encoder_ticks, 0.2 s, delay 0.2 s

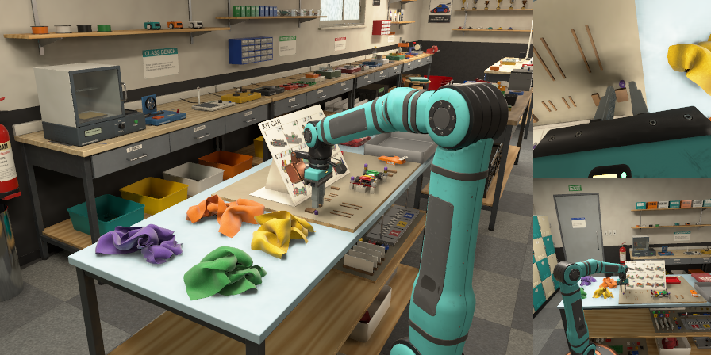R joints 38 -5 116 0 68 -34, 472 -324 54, 0 0 -100, 8 100 0, 25. Base. Camera -4 952 618, 43 -84 -33, -89 -46 0
2482,1991,3372,2047,2825,1664,25,0,0,2048

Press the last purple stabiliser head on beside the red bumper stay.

2482,2001,3394,2047,2794,1659,25,0,0,2048
